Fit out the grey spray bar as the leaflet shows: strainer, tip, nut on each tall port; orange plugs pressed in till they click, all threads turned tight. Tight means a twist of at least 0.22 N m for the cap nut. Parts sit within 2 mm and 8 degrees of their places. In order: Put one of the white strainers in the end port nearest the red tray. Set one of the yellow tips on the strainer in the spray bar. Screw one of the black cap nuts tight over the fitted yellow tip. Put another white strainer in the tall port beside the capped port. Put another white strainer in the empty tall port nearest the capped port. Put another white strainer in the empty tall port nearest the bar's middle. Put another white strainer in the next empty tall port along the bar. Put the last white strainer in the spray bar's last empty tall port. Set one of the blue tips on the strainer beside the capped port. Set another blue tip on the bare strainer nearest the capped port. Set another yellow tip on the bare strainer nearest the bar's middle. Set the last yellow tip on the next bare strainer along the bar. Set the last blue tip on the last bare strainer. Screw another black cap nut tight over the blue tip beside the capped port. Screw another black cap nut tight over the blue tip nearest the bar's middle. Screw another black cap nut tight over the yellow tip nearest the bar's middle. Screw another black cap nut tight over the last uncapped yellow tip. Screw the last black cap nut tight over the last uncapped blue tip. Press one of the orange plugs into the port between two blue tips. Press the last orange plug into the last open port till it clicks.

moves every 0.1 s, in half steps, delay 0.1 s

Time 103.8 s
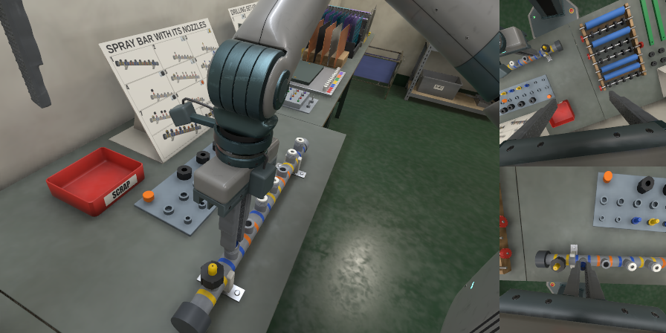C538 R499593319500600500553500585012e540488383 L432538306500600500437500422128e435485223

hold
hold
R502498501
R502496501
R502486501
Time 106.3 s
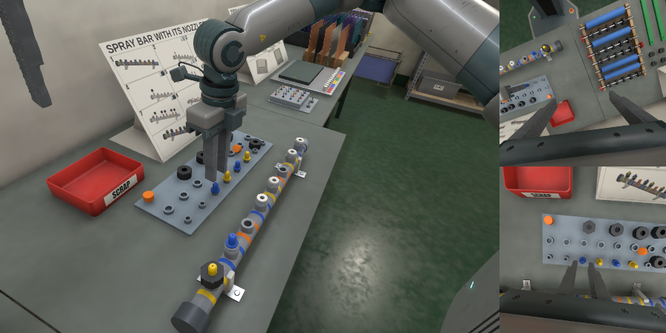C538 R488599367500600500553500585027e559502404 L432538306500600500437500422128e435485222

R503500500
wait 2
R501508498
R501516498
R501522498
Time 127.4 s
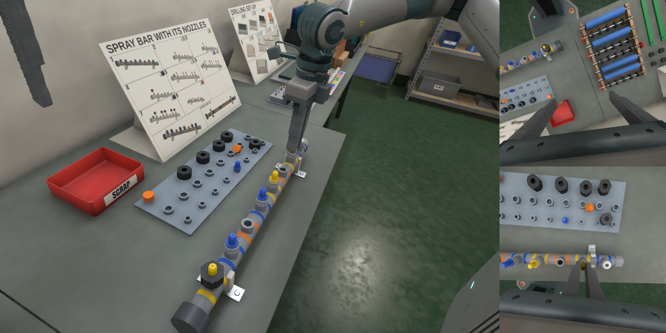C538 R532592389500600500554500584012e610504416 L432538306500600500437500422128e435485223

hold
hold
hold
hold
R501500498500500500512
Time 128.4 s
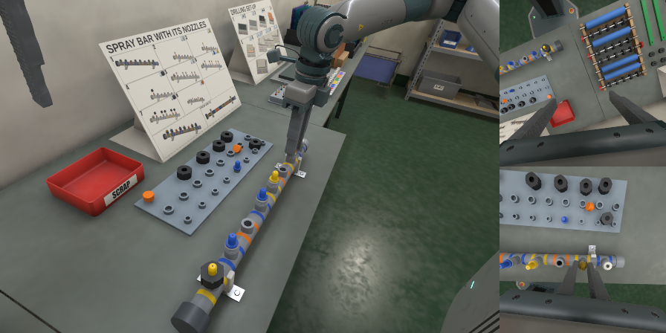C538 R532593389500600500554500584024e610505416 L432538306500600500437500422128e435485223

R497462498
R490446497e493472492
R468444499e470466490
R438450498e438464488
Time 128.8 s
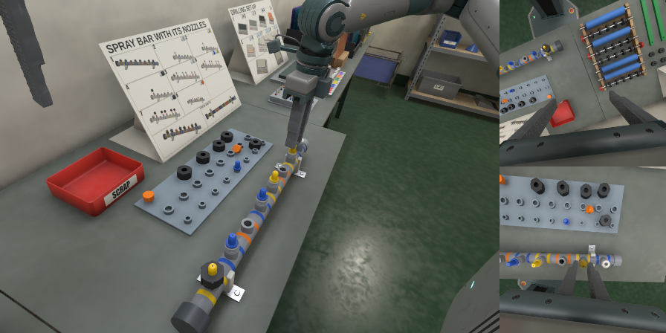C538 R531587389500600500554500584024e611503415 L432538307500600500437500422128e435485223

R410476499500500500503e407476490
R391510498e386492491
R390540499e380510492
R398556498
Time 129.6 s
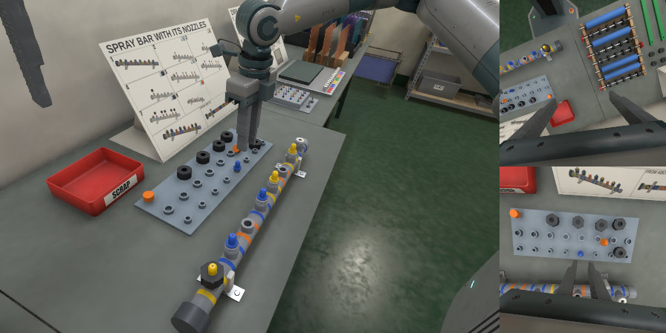C538 R503594389501600500554500584027e582502412 L432538306500600500437500422128e435485223

R486532499
hold
hold
R501500498
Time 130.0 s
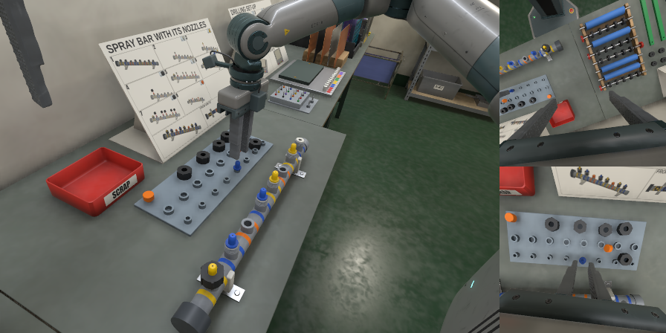C538 R500599389500600500554500584027e578505412 L432538306500600500437500422128e435485222

hold
hold
R501508498
R501516498
R501522498
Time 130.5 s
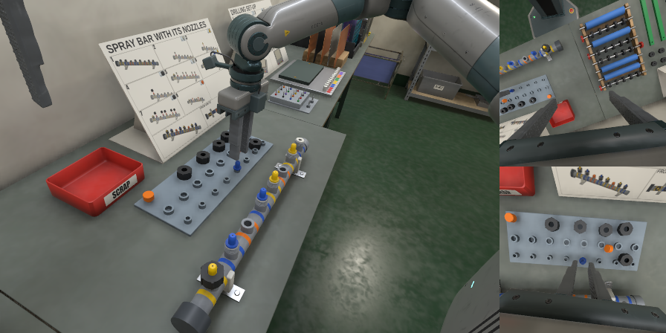C538 R500601389500600500554500584027e577506413 L432538306500600500437500422128e435485222

R501524498
R500524500
R501526498
R501526498
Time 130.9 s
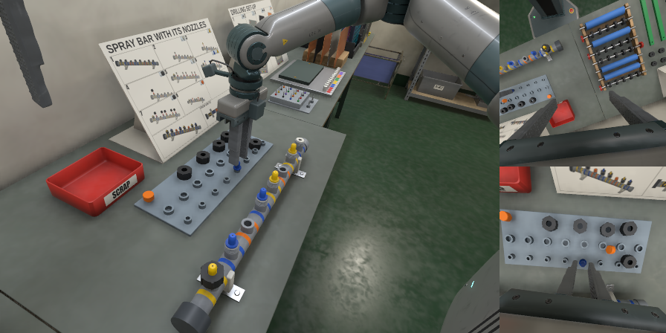C538 R500604389500600500554500584027e577508413 L432538306500600500437500422128e435485222

R501526498e488512499
R501518498
R502512501500500500500
hold
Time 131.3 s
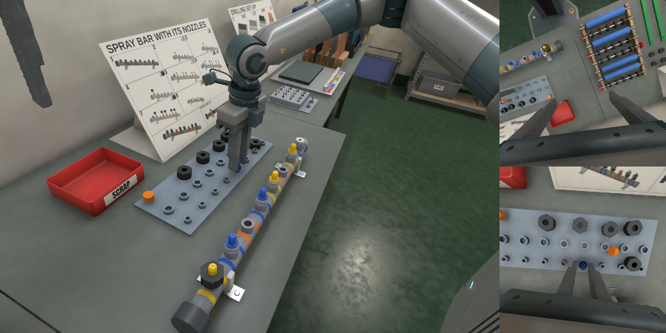C538 R500609389500600500554500584027e575510413 L432538306500600500437500422128e435485223

hold
hold
R501498498500500500473
hold
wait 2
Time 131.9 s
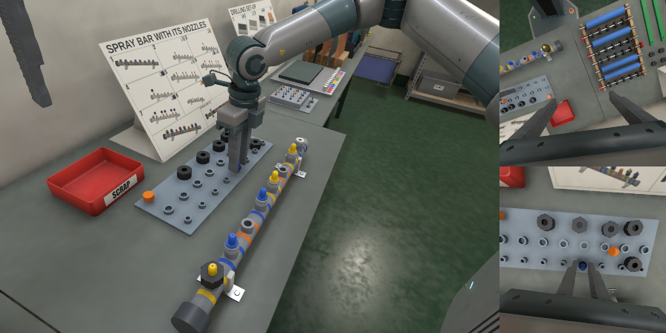C538 R500609389500600500554500584027e575510413 L432538306500600500437500422128e435485223

hold
hold
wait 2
R501486498
R501470498
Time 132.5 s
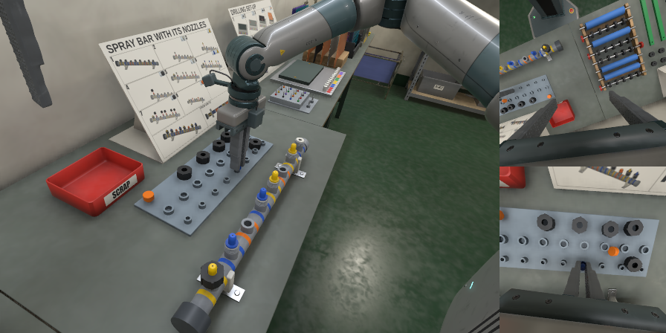C538 R500609389500600500554500584012e575510413 L432538306500600500437500422128e435485223

R503448500
R509432502
R527418508
R546410515
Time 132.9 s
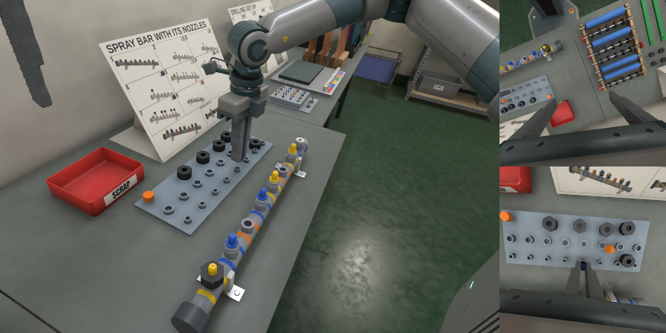C538 R500601389500600500554500584012e577507413 L432538306500600500437500422128e435485223

R573408523e584460506
R593408530e604464506
R608416537e618474507
R614428539e626488506
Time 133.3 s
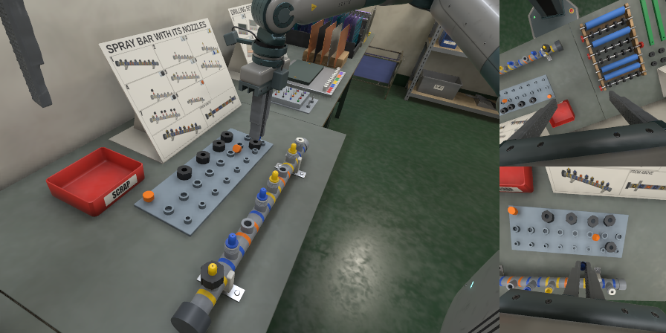C538 R512586393499600500554500584012e590500413 L432538306500600500437500422128e435485223

R616448539e622504505
R612468538e614516502
R597494531e594524502
R578514527
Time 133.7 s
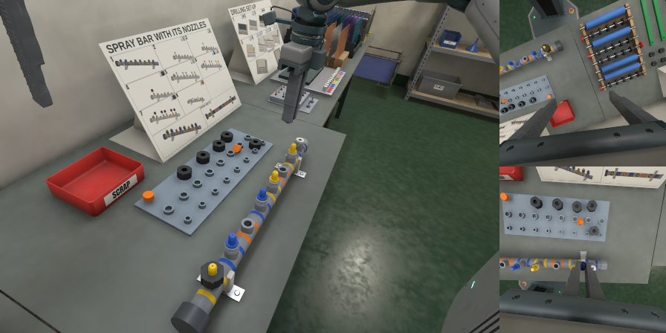C538 R530578400499600500554501584012e612500414 L432538306500600500437500422128e435485223

R551526516
R531528509
R515520504
R506510499
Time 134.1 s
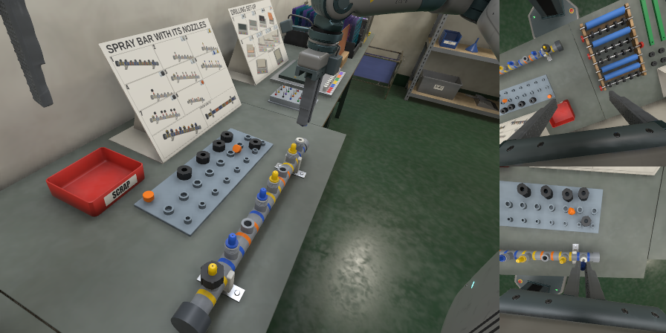C538 R539582403500600500554500584012e622504415 L432538307500600500437500422128e435485223

hold
hold
hold
R501512498
R503526500
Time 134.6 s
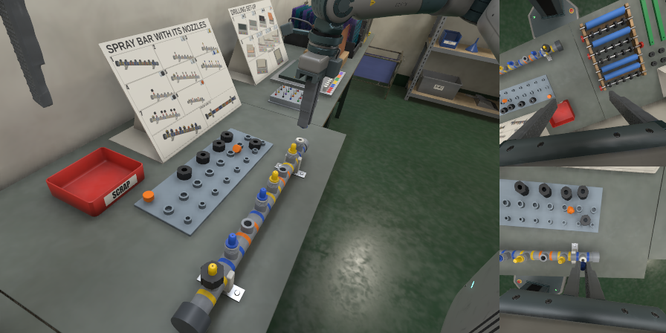C538 R539583403500600500554500584012e623505415 L432538307500600500437500422128e435485223

R503534500
R500534500
R500530500
R500524497
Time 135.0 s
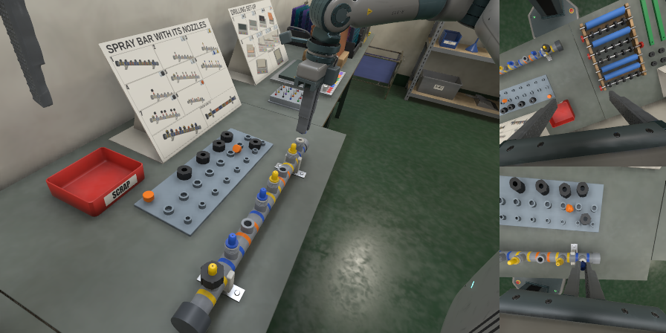C538 R539588403500600500554500584012e622507415 L432538307500600500437500422128e435485223

R501518498
R501512498
R501510498
R501510498
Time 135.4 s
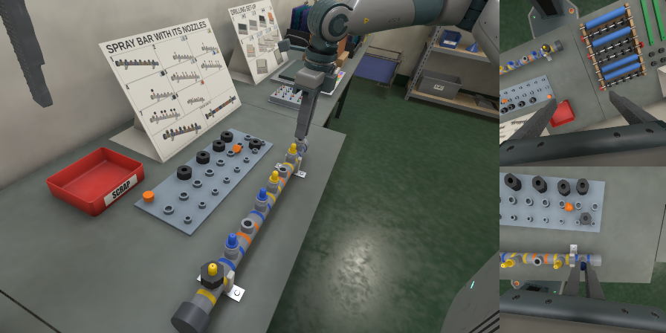C538 R539591403500600500554500584012e622509416 L432538307500600500437500422128e435485223

hold
hold
hold
hold
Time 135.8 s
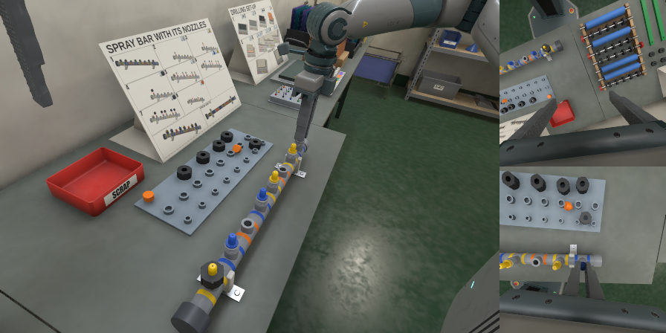C538 R539593403500600500554500584012e622509416 L432538307500600500437500422128e435485223

R500498497500500500512
hold
hold
R501498498
R501492498500498500500
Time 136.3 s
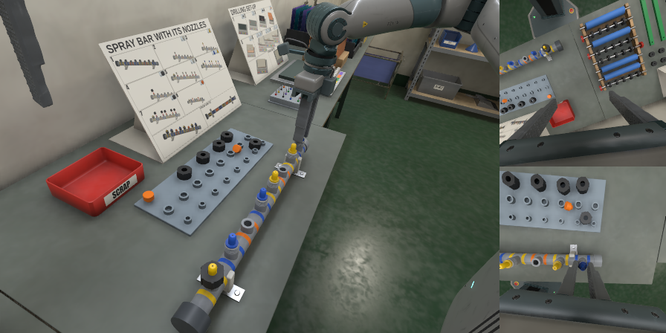C538 R539593403500600500554500584024e622509416 L432538307500600500437500422128e435485223

R501480498500494500500
R498460496500486500500e494480495
R494444495500480500500e495472494
R476432489500472500500
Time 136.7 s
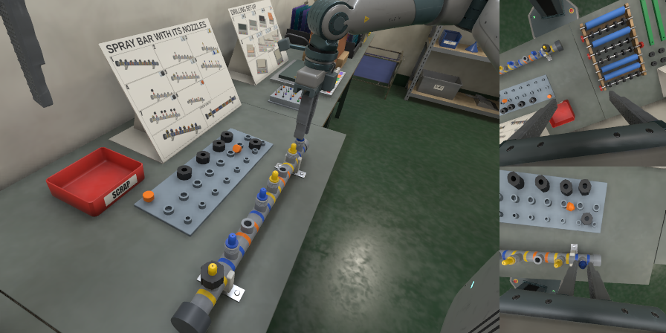C538 R539589403500600500550500587024e622508416 L432538307500600500437500422128e435485223

R449432481500466500500
R421440472500460500523
R394456464500456500500
R379472458500452500500e369466491
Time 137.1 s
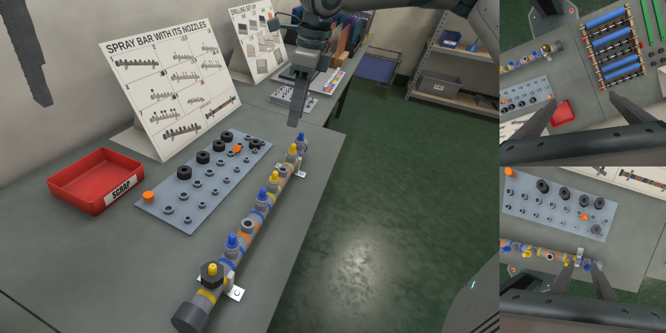C538 R530579400500600500532500595047e615502415 L432538307500600500437500422128e435485223

R371486455502450501500e360474486
R370498453502450501500e359484480
R368506455500450503500e363498478
R372518457499450502500e363512476
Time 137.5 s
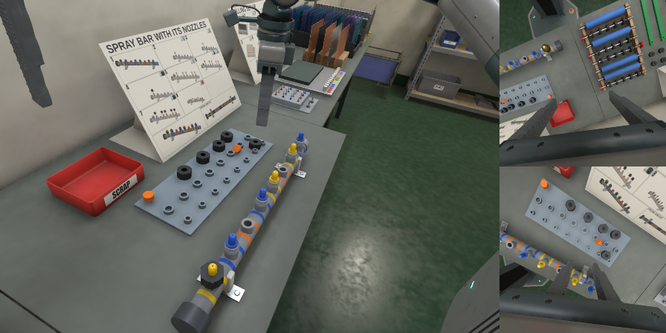C538 R509577393501600500504500600047e594497413 L432538306500600500437500422128e435485223

R373530459499450502500e365522472
R376544458500450503500
R380554459500450503500
R391562462500452503500
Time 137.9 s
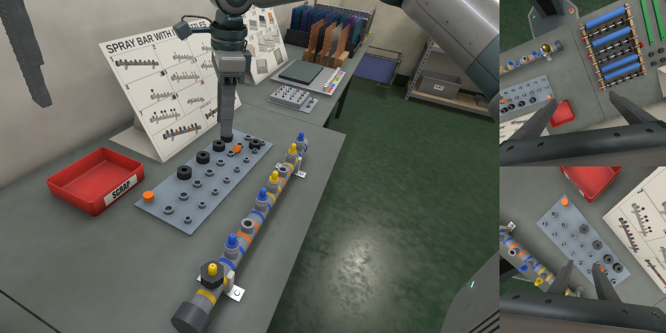C538 R488582387501600499476501597047e571499408 L432538306500600500437500422128e435485223

R404570467502456501500
R422572473500460503500
R442570481500466503500
R463560489500474503500
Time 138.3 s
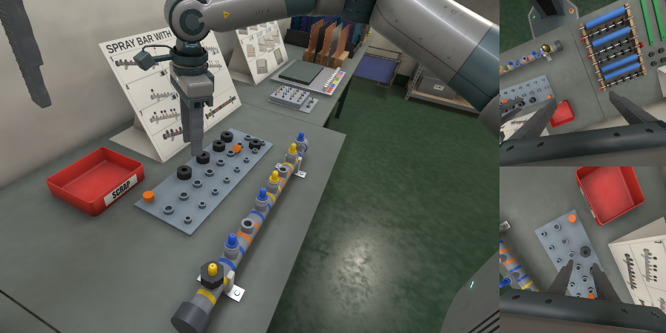C538 R472594381501600500452501588047e554508403 L432538306500600500437500422128e435485222

R482550494502480501500
R492534497502486501500
hold
hold
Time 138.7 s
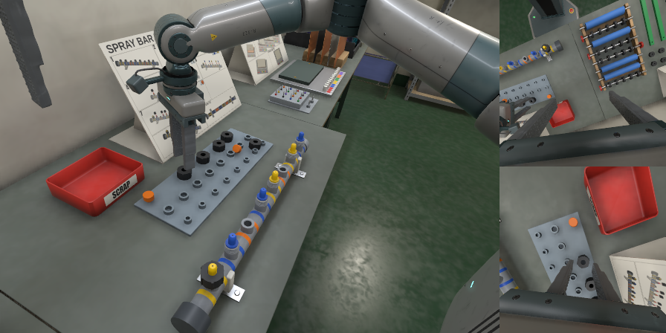C538 R468602380501600500442500582047e548514401 L432538306500600500437500422128e435485222

hold
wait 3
R503498502
hold
hold
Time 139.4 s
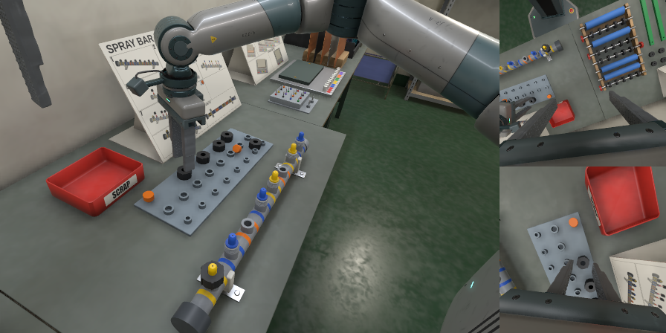C538 R468602380500600500442500581047e548515401 L432538306500600500437500422128e435485222

hold
hold
R503506500500506500500
R503516500499510502500
R503522500499514502500
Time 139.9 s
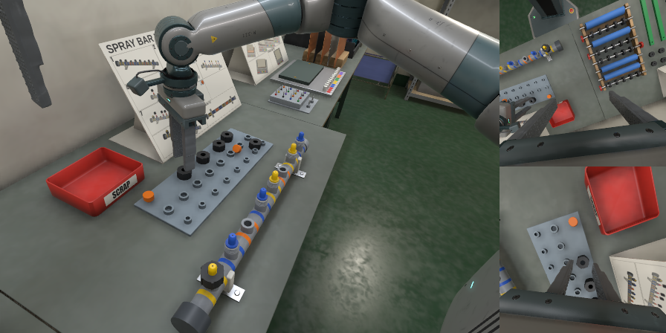C538 R468602380500600500442500582047e548515401 L432538306500600500437500422128e435485222

R503524500500514500500
R501520498500510500500
R501518498
R501516498
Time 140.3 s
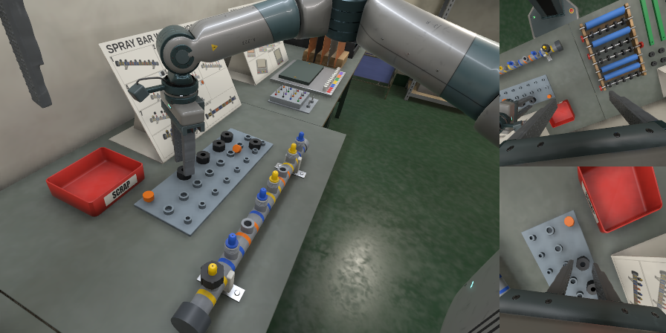C538 R468606380500600500449500586047e548517402 L432538306500600500437500422128e435485222

R503514500e491506496
R503512500
R503508500
R501504498
